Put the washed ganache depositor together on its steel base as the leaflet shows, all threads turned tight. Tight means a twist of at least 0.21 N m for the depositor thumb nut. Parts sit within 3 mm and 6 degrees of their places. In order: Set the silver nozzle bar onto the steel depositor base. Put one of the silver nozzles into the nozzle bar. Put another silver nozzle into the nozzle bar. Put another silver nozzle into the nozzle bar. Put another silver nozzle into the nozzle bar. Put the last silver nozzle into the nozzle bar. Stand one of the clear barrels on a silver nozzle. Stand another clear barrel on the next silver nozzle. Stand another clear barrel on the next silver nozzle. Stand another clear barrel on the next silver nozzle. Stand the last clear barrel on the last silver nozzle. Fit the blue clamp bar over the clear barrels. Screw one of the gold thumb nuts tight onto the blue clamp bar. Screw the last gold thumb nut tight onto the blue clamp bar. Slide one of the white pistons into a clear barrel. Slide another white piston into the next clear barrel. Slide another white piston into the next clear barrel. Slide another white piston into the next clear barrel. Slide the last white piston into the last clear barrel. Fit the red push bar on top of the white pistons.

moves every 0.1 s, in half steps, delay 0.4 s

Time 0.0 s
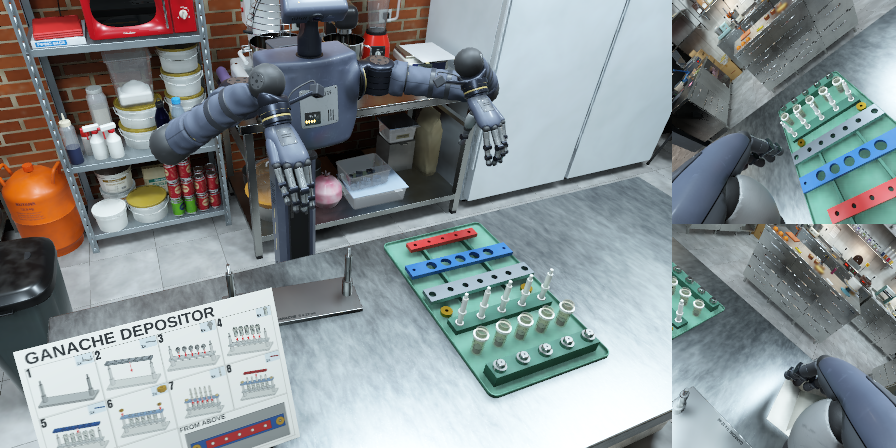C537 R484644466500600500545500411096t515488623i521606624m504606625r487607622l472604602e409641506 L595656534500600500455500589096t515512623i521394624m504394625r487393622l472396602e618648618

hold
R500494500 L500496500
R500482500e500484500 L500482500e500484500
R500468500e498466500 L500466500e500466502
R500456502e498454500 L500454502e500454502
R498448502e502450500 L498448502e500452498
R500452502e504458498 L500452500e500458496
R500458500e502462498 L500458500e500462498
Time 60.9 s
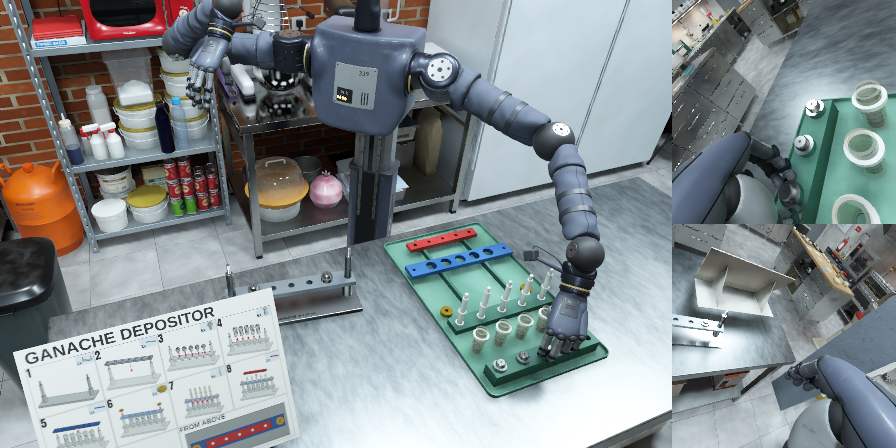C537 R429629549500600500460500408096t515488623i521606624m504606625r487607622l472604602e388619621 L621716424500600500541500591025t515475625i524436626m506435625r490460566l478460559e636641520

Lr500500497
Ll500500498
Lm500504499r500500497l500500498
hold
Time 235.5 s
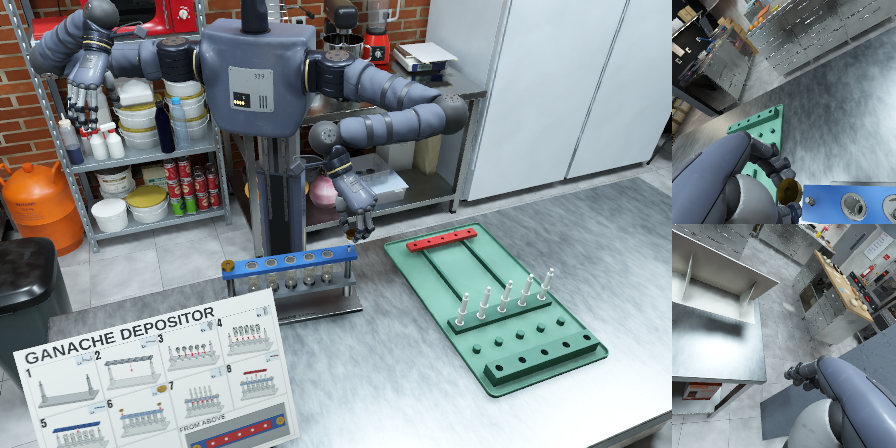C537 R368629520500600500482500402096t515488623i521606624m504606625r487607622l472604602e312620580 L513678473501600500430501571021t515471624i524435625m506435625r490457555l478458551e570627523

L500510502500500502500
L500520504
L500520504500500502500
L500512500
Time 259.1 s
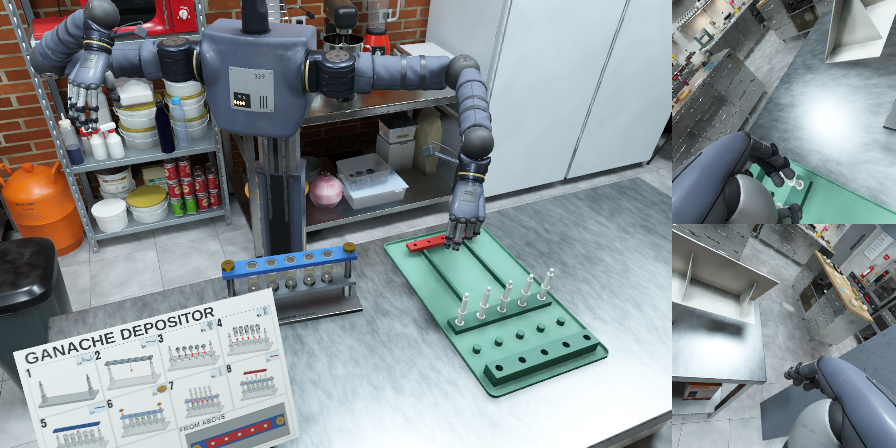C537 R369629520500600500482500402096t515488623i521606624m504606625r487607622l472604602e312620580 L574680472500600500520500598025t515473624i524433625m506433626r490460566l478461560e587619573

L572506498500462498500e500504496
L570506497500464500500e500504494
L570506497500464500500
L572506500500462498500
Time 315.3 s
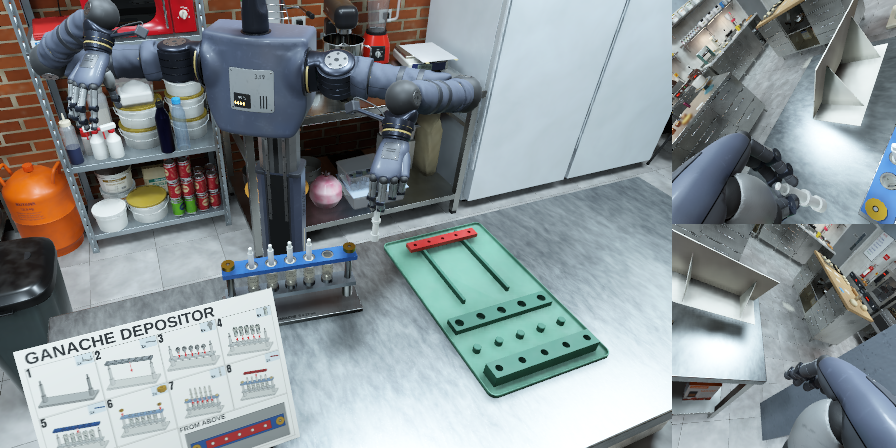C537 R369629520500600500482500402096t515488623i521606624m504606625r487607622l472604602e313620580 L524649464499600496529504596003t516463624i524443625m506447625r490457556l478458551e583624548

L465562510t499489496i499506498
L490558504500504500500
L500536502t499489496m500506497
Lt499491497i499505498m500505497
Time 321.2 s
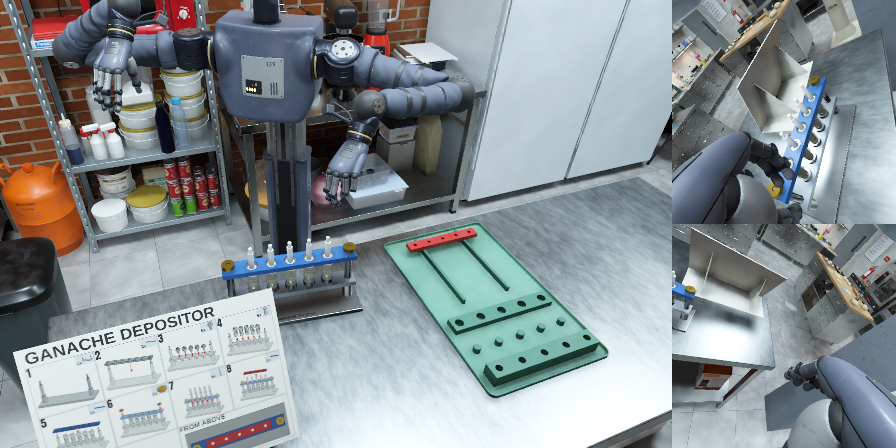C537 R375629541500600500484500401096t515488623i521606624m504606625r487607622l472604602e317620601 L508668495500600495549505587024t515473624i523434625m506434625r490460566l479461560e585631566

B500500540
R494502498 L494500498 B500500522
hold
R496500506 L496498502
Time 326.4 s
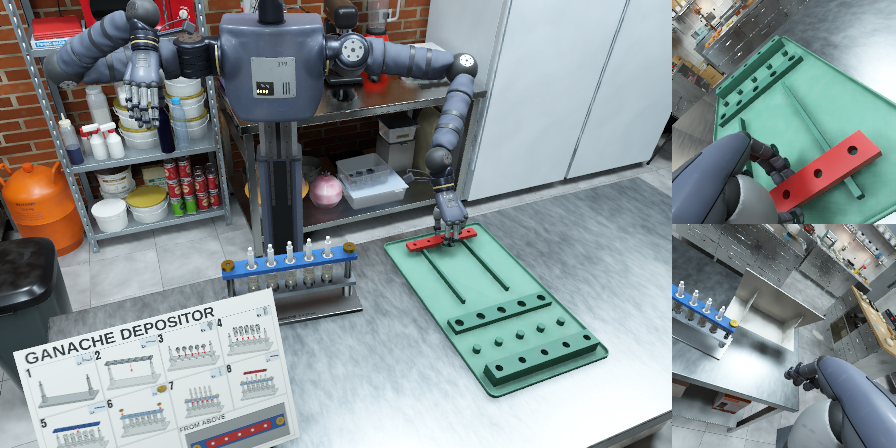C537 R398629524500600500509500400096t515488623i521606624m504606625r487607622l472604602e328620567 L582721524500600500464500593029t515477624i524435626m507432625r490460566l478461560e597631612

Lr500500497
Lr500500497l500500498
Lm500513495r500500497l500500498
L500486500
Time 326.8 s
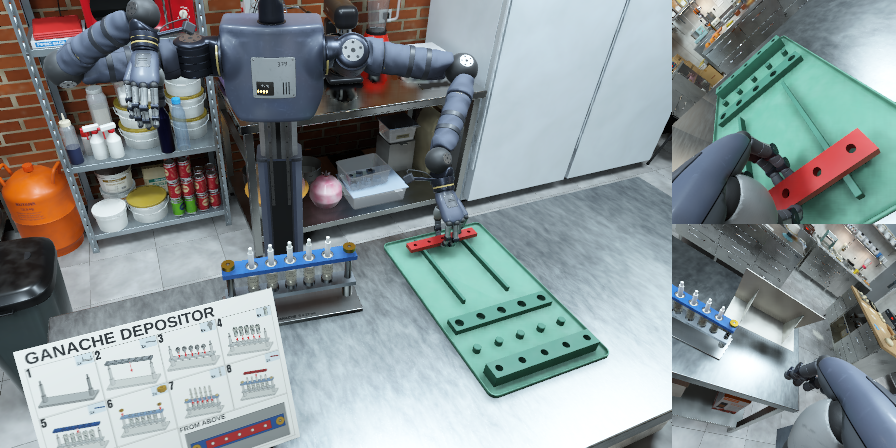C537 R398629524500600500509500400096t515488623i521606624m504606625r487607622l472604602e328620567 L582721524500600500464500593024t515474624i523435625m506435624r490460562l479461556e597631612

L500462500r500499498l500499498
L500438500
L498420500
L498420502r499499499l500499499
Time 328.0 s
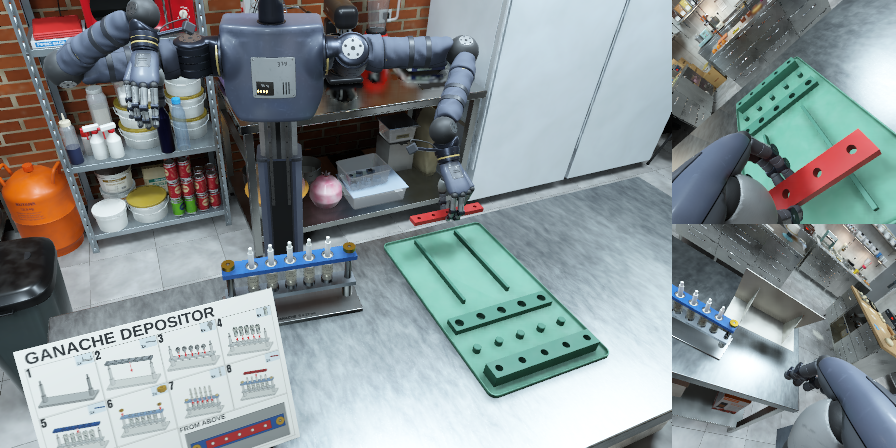C537 R398629524500600500509500400096t515488623i521606624m504606625r487607622l472604602e328620567 L582699525500600500464500593024t515474624i523435625m507435625r490457556l478458551e597620619

L447436469500504498500
L440426465500504498500
L434424461500504500500
L432426459500504500500
L426434456e490538417
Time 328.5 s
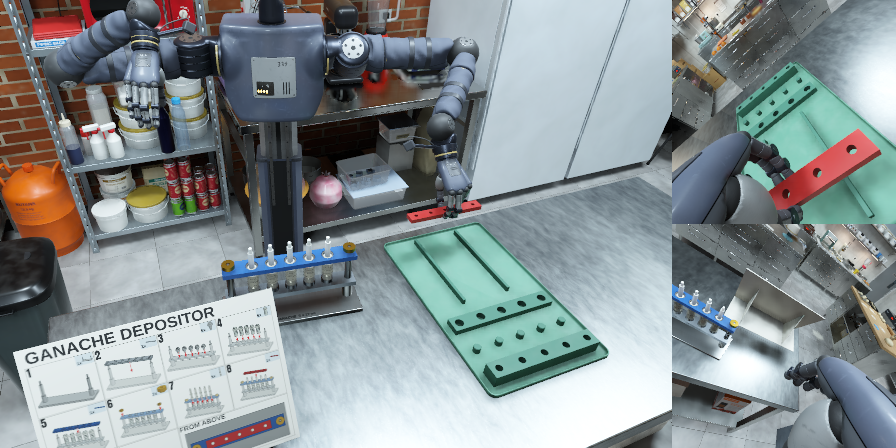C537 R398629524500600500509500400096t515488623i521606624m504606625r487607622l472604602e328620567 L578694522500600500464500593024t515474624i523435625m507435625r490457556l478458551e597621617

L420444452500504498500
L414454448
L410468448502502500500
L409480445500502500500
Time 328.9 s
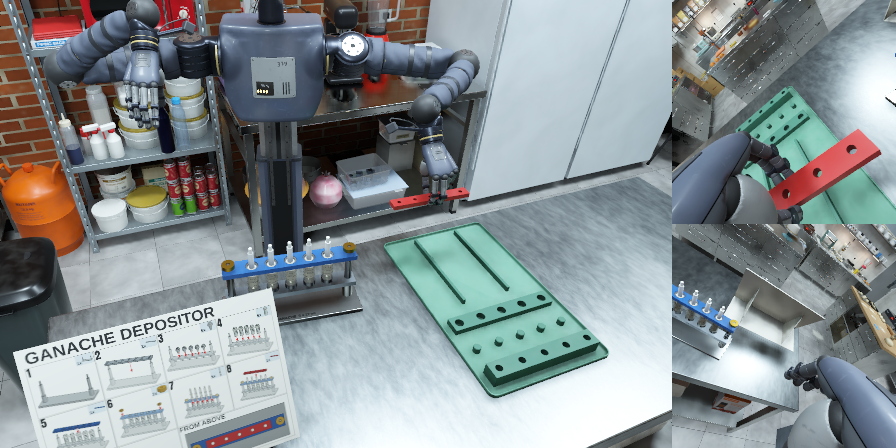C537 R398629524500600500509500400096t515488623i521606624m504606625r487607622l472604602e328620567 L564678514501600500467501594024t515474624i523435625m507435625r490457556l478458551e597629607

L407492445500502500500
L407498445500502500500
L407498445500502500500e436512411
L406498447498502500500e430504416
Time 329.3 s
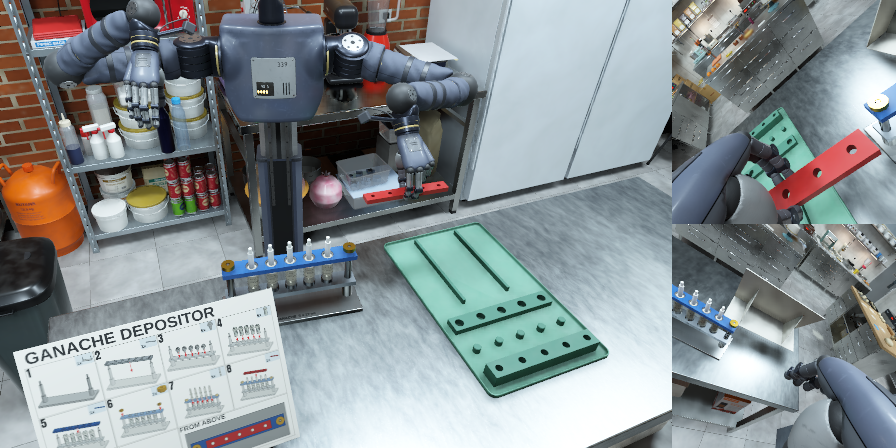C537 R398629524500600500509500400096t515488623i521606624m504606625r487607622l472604602e328620567 L545668503502600500469500595024t515474624i523435625m507435625r490457556l478458551e591637584

L404500447498502500500e428504424
L406500447500504500500
L407498445
L407498445
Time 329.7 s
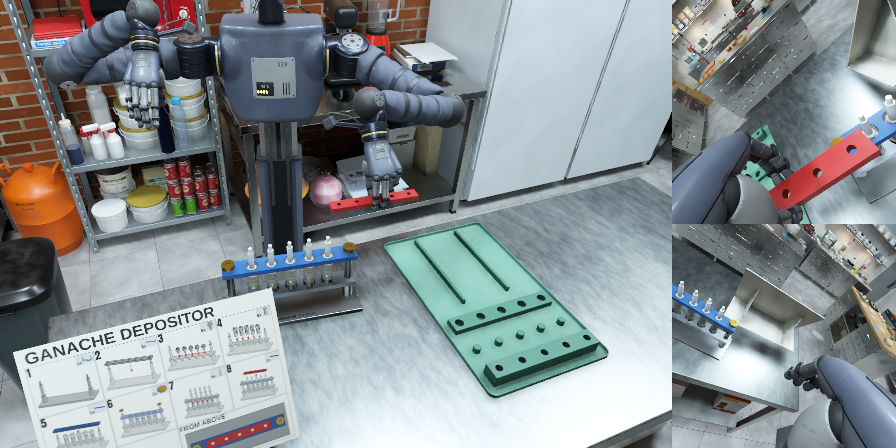C537 R398629524500600500509500400096t515488623i521606624m504606625r487607622l472604602e328620567 L525667491502600501470500596024t515474624i523435625m507435625r490457556l478458551e577642562

L407500445498502500500
L408500447
L414502452498502502500e420486464
L438514465
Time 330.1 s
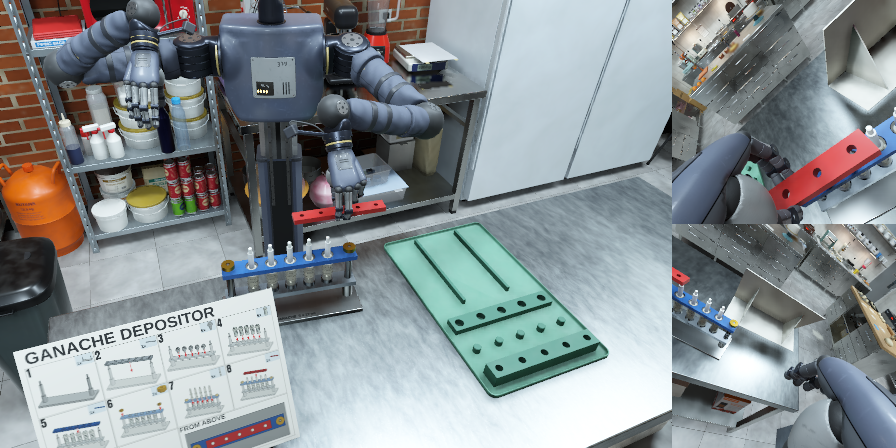C537 R398629524500600500509500400096t515488623i521606624m504606625r487607622l472604602e328620567 L504667478502600501472500596024t515474624i523435625m507435625r490457556l478458551e560642546

L463522478498502500500
L486518491
L500506498
hold
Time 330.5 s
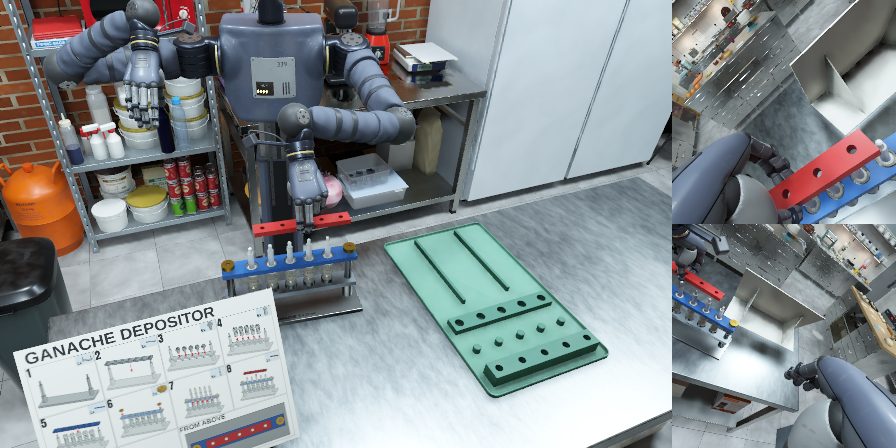C537 R398629524500600500509500400096t515488623i521606624m504606625r487607622l472604602e328620567 L483667467502600501474500596024t515474624i523435625m507435625r490457556l478458551e540640536

hold
L500510500
L500520500
L500516500
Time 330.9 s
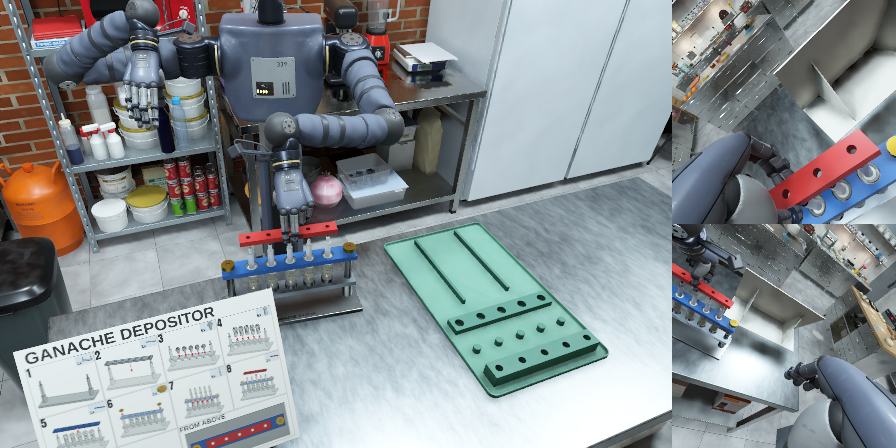C537 R398629524500600500509500400096t515488623i521606624m504606625r487607622l472604602e328620567 L478670464502600500474500597024t515474624i523435625m507435625r490457556l478458551e535641534

hold
hold
hold
hold
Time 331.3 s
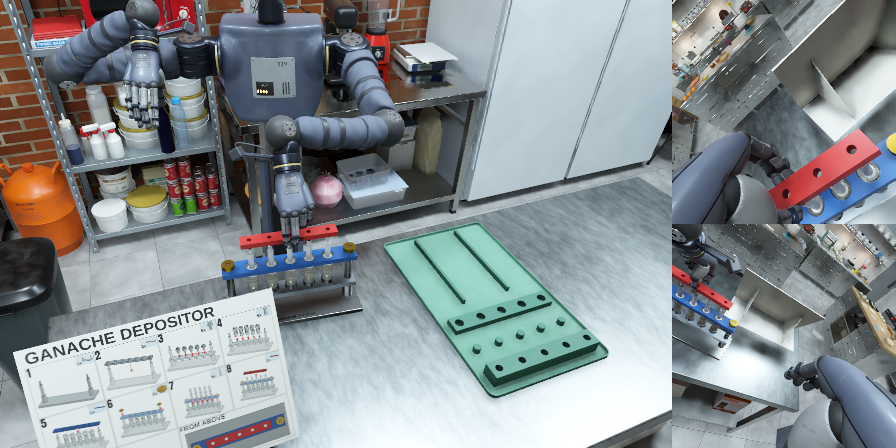C537 R398629524500600500509500400096t515488623i521606624m504606625r487607622l472604602e328620567 L479673464502600500474501597024t515474624i523435625m507435625r490457556l478458551e536642535

L500500500502500500500
L502502500
L502504500
L500506502
L500506502
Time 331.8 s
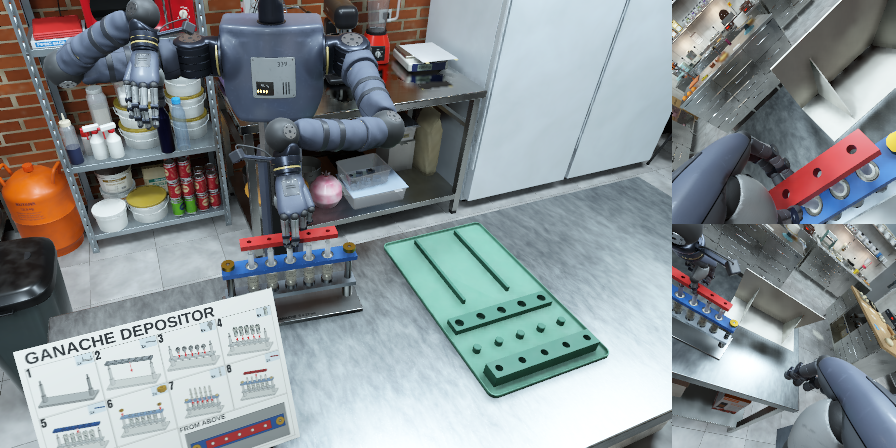C537 R398629524500600500509500400096t515488623i521606624m504606625r487607622l472604602e328620567 L479673464502600500474501597024t515474624i523435625m507435625r490457556l478458551e536643535

L500504500
L500504500
hold
hold
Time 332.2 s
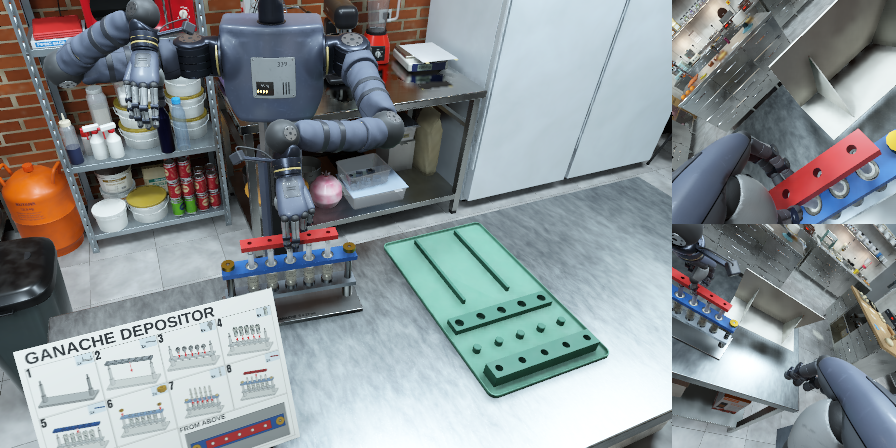C537 R398629524500600500509500400096t515488623i521606624m504606625r487607622l472604602e328620567 L479674464502600501474500597024t515474624i523435625m507435625r490457556l478458551e535643535

hold
L500502502
L500508502
L502512502
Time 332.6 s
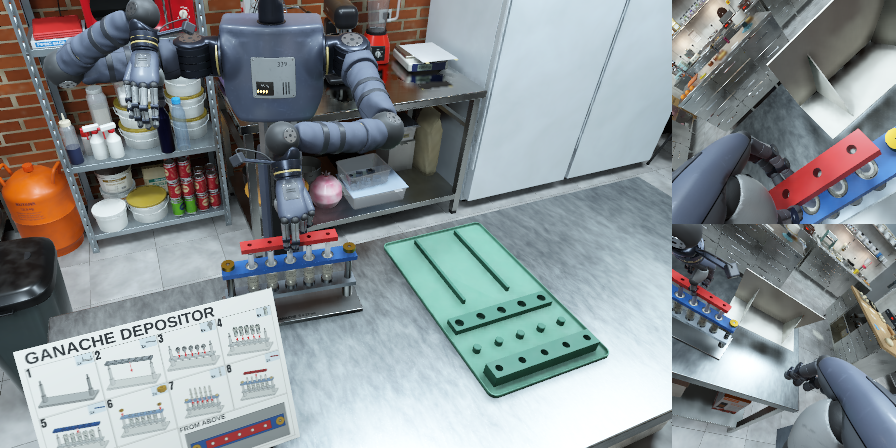C537 R398629524500600500509500400096t515488623i521606624m504606625r487607622l472604602e328620567 L479676464502600501474500597024t515474624i523435625m507435625r490457556l478458551e535644535

L502512502
hold
L500502500
hold
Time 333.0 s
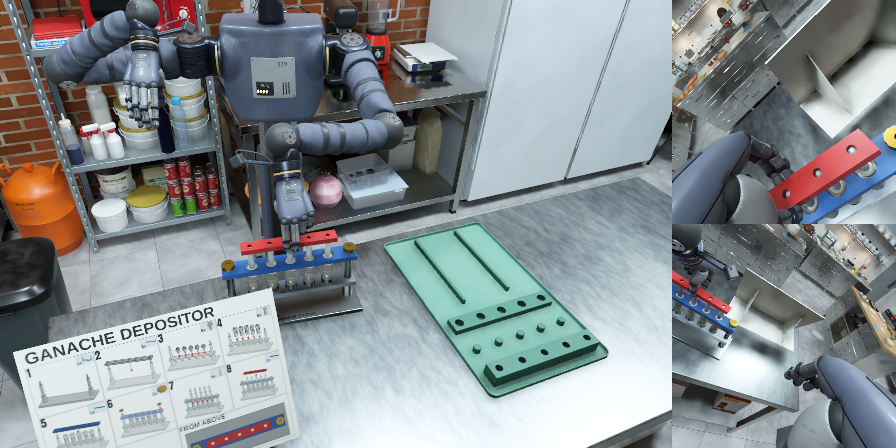C537 R398629524500600500509500400096t515488623i521606624m504606625r487607622l472604602e328620567 L479677464502600501474500597024t515474624i523435625m507435625r490457556l478458551e535644535

hold
Lt502479494i499510497m499510496
L500496500t501493499i500503499m500504499
Lt500501500i500499500m500499500
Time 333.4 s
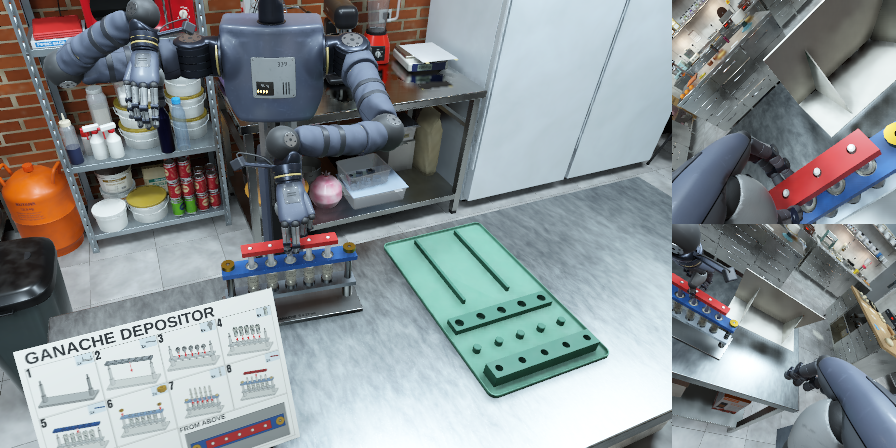C537 R398629524500600500509500400096t515488623i521606624m504606625r487607622l472604602e328620567 L479678464502600501474500597024t515474624i523435625m507435625r490457556l478458551e536645536

L500496502t500502500i500498500m500498500
L500496502t500502500i500497500m500497500
L500490500t500503500i500496500m500496500
L502472500t500506500i500493500m500492500r500502504l501502502
L500452500t500502500i500496500m500496500r500501503l500501503
L500432500t500507500i500491500m500492500r500502506l500502506e498460490
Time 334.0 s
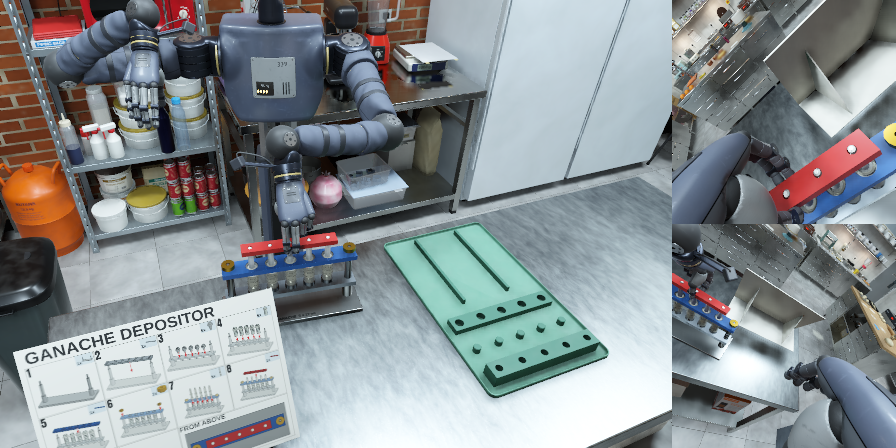C537 R398629524500600500509500400096t515488623i521606624m504606625r487607622l472604602e328620567 L479678464502600501474500597028t515477624i524433625m507433625r490457556l478458551e536645536

L500420502t500502500i500496500m500497500r500500504
L500416500t500510500i500489500m499489500r500500504l500500503
L500420500500500500500t500502500i500497500m499497500r500500502l501500502
L500432500t500509500i500491500m500490500r500500502
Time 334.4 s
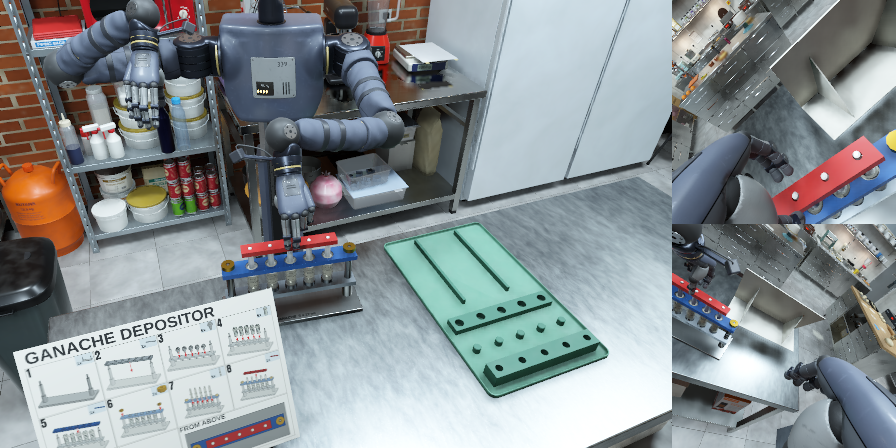C537 R398629524500600500509500400096t515488623i521606624m504606625r487607622l472604602e328620567 L479672464502600501474500597039t515481624i524427625m507426625r490458559l478460553e535642535

L500448500t500509500i500492500m500491500r500500502
L500472500l500500501
Lm500497500r500501501
Lr500501501
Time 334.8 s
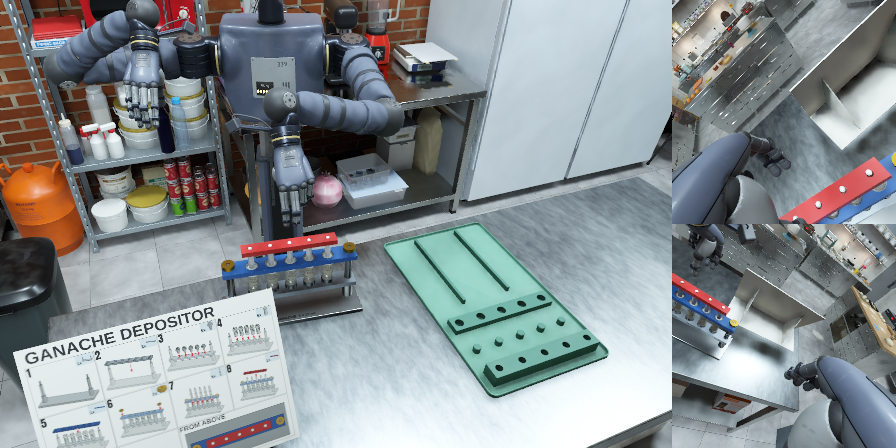C537 R398629524500600500509500400096t515488623i521606624m504606625r487607622l472604602e328620567 L479654464502600501474500597055t515488625i524418625m506418625r490459564l478460558e534632532

hold
hold
hold
hold
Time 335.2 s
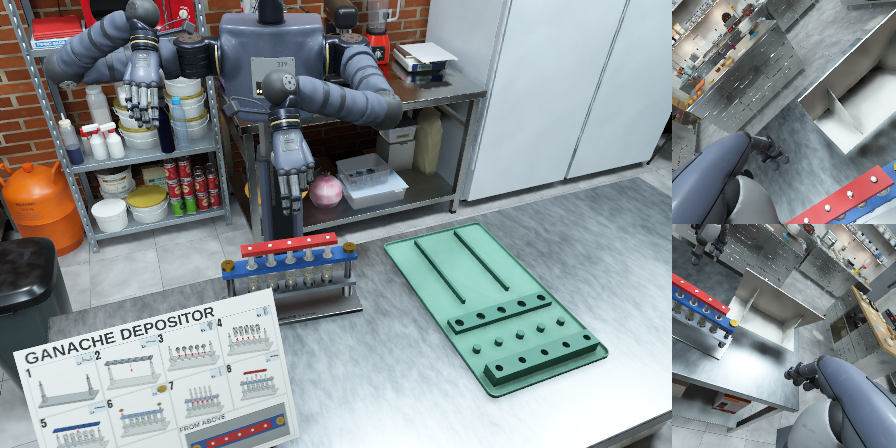C537 R398629524500600500509500400096t515488623i521606624m504606625r487607622l472604602e328620567 L479647464502600501474500597072t515497625i524410625m506409625r490459565l479461559e533629532

hold
hold
hold
hold
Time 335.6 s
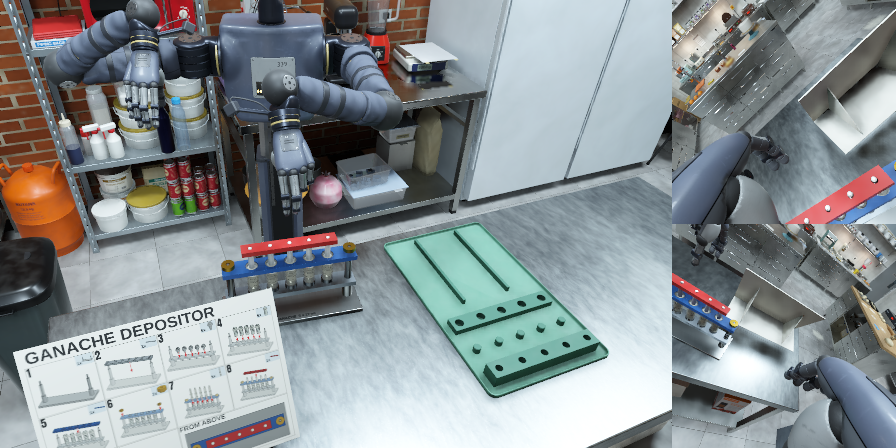C537 R398629524500600500509500400096t515488623i521606624m504606625r487607622l472604602e328620567 L479647464502600501474500597073t515497625i524410625m506409625r490460566l478461559e533629532

hold
hold
hold
hold
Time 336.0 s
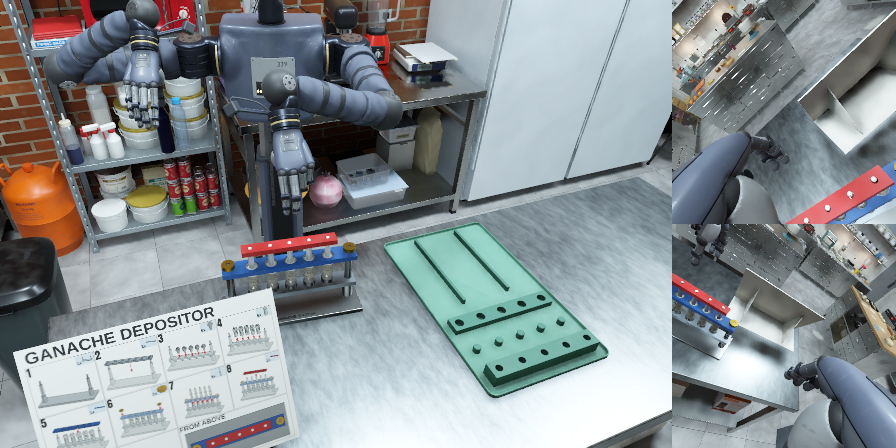C537 R398629524500600500509500400096t515488623i521606624m504606625r487607622l472604602e328620567 L479647464502600501474500597073t515497625i524410625m506409625r490460566l478461559e533629532

done
